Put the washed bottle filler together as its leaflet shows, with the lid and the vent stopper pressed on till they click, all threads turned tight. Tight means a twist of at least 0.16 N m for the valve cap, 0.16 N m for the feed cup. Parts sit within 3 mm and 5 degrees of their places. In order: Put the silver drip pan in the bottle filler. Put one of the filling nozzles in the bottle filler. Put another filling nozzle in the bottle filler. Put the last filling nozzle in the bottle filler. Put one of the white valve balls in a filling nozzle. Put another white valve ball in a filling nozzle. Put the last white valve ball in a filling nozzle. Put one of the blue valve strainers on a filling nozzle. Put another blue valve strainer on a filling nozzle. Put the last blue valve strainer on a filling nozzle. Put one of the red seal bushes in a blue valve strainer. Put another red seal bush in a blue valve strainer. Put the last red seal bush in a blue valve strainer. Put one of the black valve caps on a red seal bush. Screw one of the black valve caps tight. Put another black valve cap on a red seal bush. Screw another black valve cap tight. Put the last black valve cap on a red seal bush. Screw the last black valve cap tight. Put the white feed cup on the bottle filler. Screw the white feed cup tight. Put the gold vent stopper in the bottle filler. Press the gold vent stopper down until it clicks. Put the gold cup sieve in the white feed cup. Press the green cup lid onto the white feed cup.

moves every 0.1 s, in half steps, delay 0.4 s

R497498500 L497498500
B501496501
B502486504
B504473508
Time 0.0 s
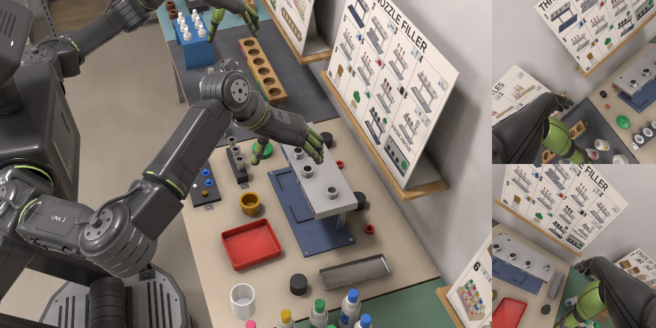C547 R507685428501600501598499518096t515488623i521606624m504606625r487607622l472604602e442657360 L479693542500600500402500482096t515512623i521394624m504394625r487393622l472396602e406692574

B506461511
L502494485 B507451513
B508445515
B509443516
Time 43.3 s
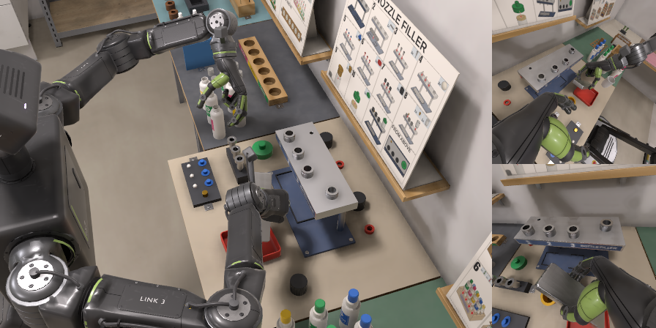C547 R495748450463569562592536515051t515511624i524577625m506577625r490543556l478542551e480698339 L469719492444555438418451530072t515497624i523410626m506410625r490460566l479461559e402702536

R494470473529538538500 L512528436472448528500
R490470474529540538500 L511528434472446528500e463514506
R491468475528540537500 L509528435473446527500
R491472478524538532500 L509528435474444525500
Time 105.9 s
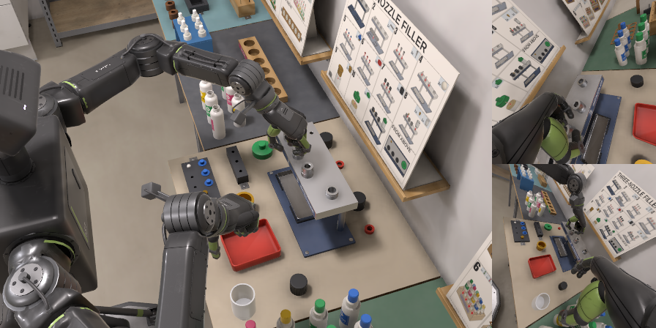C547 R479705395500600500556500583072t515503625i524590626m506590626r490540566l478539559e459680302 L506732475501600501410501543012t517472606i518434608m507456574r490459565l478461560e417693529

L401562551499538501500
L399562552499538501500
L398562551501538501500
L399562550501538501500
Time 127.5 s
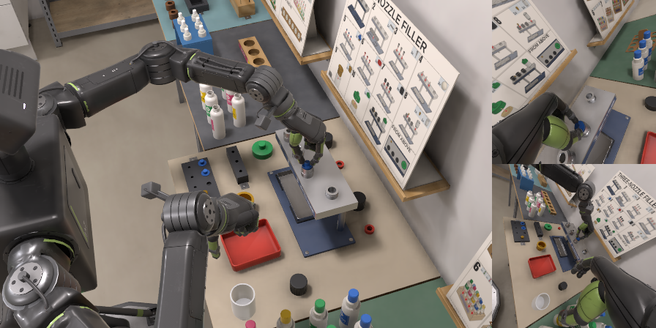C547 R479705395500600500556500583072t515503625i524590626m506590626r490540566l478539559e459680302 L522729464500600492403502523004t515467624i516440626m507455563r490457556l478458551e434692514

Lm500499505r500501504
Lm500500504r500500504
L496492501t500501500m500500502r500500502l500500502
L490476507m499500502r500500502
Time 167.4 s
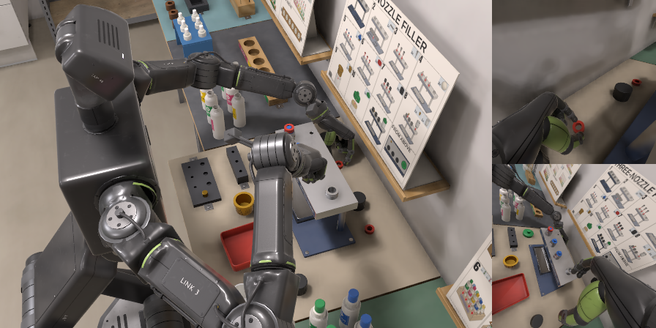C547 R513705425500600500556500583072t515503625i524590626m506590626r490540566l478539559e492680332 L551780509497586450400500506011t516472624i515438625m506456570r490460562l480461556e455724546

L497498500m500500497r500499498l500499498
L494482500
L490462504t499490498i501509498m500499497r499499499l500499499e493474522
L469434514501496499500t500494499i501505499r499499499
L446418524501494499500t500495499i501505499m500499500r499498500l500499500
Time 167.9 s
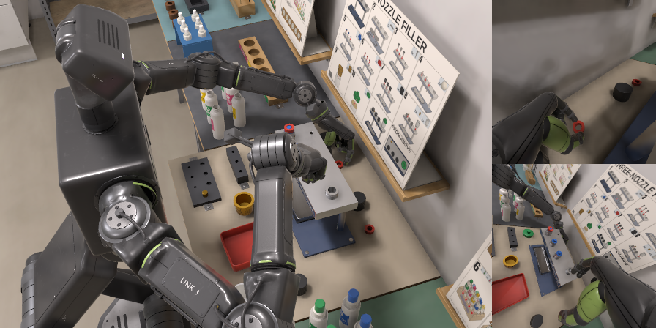C547 R513705425500600500556500583072t515503625i524590626m506590626r490540566l478539559e492680332 L551780509497586450400500506010t516472624i515438625m506456566r491460558l479460553e455724546

L429414531499492499500m500500502r500499501l500500501
L419416535499492499500t501493498i501507498
L416416532500492500500t501492498i501508497m500500501
L417412524499492501500t501491498i501509497m500500499r500499499l500499499
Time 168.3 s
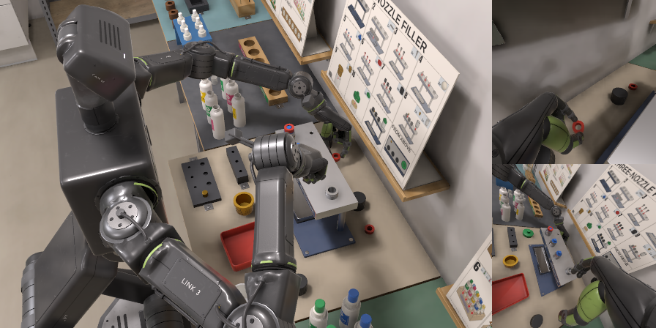C547 R513705425500600500556500583072t515503625i524590626m506590626r490540566l478539559e492680332 L545768511499587451400501504011t515472624i515437626m506455563r490459557l479459552e448716556

L426404510499494501500t501490498i501510497
L438398494499496501500t502489497i502511497r500499498
L457400466m500500499
L475400442e508462503
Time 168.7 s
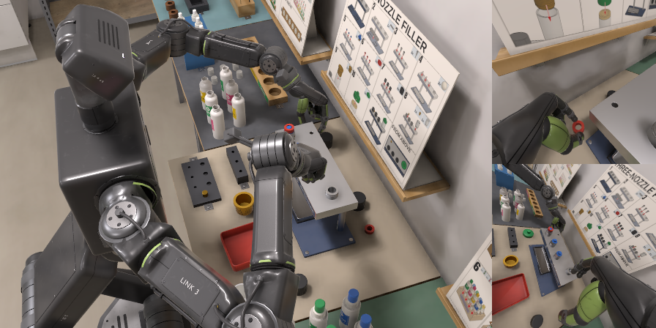C547 R513705425500600500556500583072t515503625i524590626m506590626r490540566l478539559e492680332 L526748518504587450400502496011t515472624i515437625m506455564r490458557l478459552e430706567

L495418419t501489497i501511497e540474494
L506436401500504503500e568482483
L508464389
L502486385499504501500t500491498i501510497
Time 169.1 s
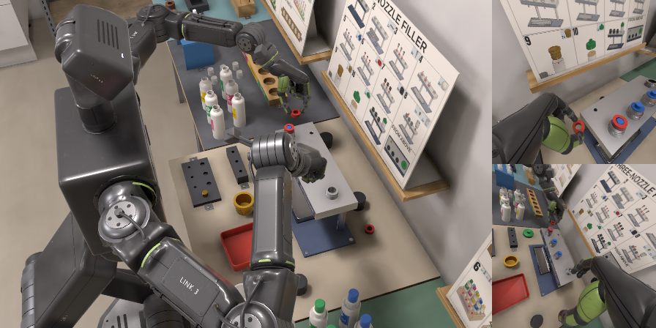C547 R513705425500600500556500583072t515503625i524590626m506590626r490540566l478539559e492680332 L518727510504587450400502495010t516472624i516437625m506455563r490457556l478458551e424698570

L495508408t500493499i501508498
L492520434t500496499i501505499m500500501
L493516466m500500502r500501502l501501501
Lm500500503l501501502
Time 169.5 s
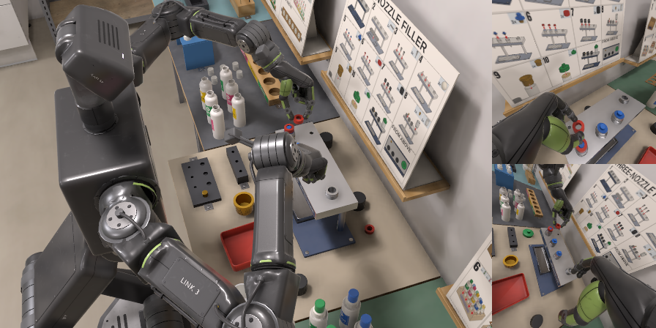C547 R513705425500600500556500583072t515503625i524590626m506590626r490540566l478539559e492680332 L519721489502586450400500497010t516472624i515437625m506456563r490457556l478458551e439696565

Lr500501502
hold
L497500500
L497504503499500501500
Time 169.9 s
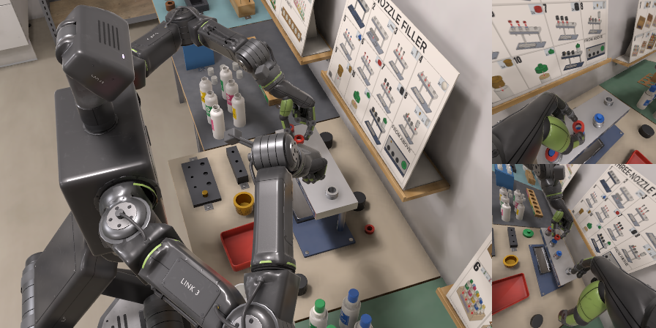C547 R513705425500600500556500583072t515503625i524590626m506590626r490540566l478539559e492680332 L519725480502586450400500497011t516472624i515436626m506456565r490458558l479459553e444698563

L497508503496500501500
L497510503
L497512503
L497512500
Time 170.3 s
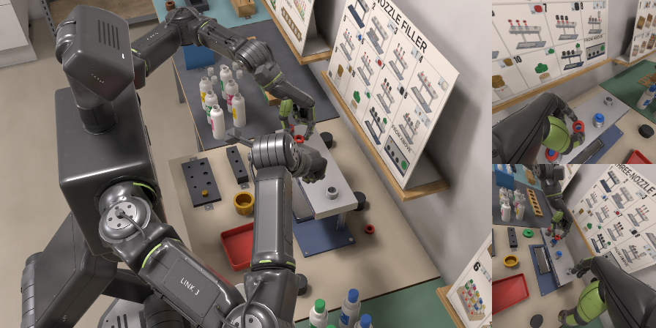C547 R513705425500600500556500583072t515503625i524590626m506590626r490540566l478539559e492680332 L518725481501586449400500497011t516472624i515436626m506456566r490458559l479459553e444698563

L497512500
L497512500
L499510501
hold
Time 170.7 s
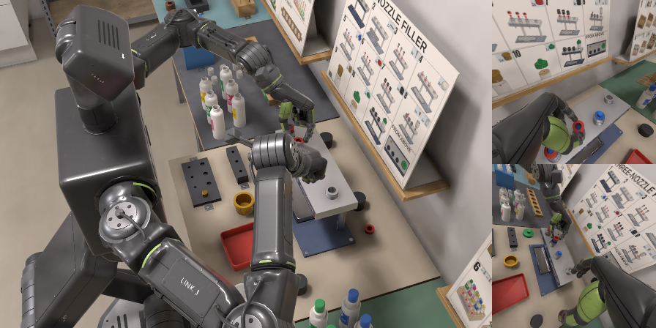C547 R513705425500600500556500583072t515503625i524590626m506590626r490540566l478539559e492680332 L518728481501585448400499497011t516472624i515436626m506456566r490458559l479459553e443700563

hold
hold
hold
hold
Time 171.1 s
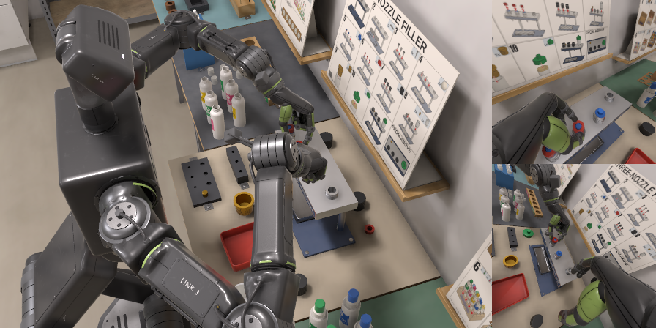C547 R513705425500600500556500583072t515503625i524590626m506590626r490540566l478539559e492680332 L518730481501585448400500497011t516472624i516437626m506456566r490458559l479459553e442701563

hold
hold
hold
hold
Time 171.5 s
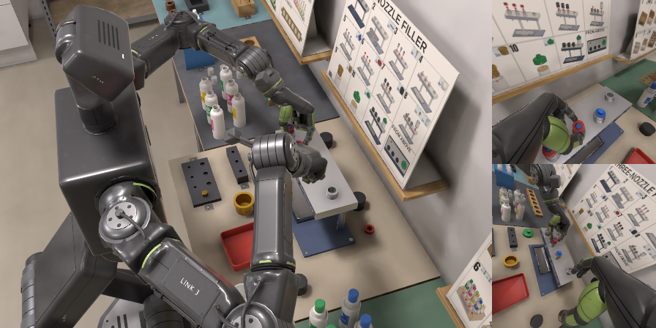C547 R513705425500600500556500583072t515503625i524590626m506590626r490540566l478539559e492680332 L518730481501585448400500497011t516472624i516437626m506456566r490458559l479459553e442701563

hold
hold
hold
hold
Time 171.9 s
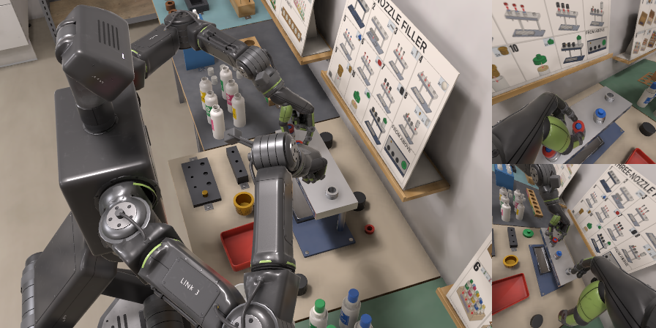C547 R513705425500600500556500583072t515503625i524590626m506590626r490540566l478539559e492680332 L518730481501585448400500497011t516472624i516437626m506456566r490458559l479459553e442701563

hold
hold
hold
hold
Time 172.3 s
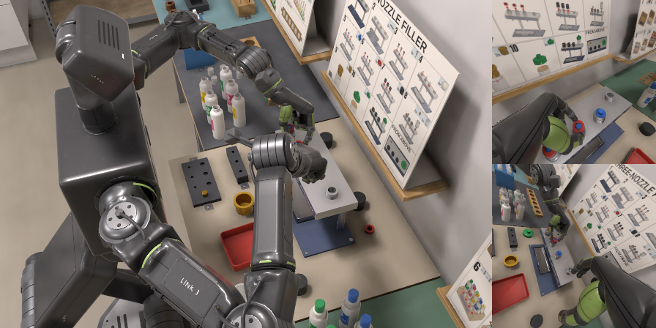C547 R513705425500600500556500583072t515503625i524590626m506590626r490540566l478539559e492680332 L518730481501585448400500497011t516472624i516437626m506456566r490458559l479459553e442701563

Lt501495499m500500501r500500501l500500501
Ri499501500m500499500
Rt500496500i497505500m500487497
Rt500491500i495510500m499465481
Rt500487499i493512498m500460463
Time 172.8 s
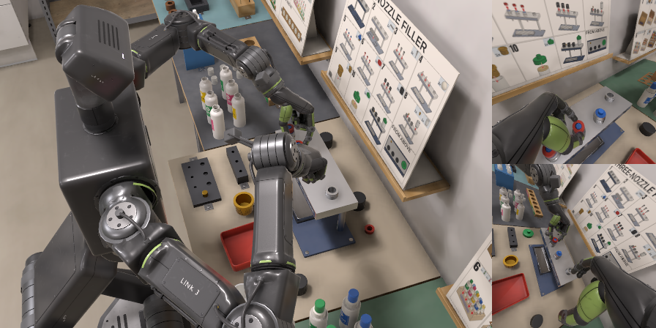C547 R513705425500600500556500583072t515503625i524590626m506590626r490540566l478539559e492680332 L518730481501585448400500497011t516472624i516437626m506456566r490458559l479459553e442701563

Rt500489498i494509497m501470459
Rm501488473
hold
Rm500499494
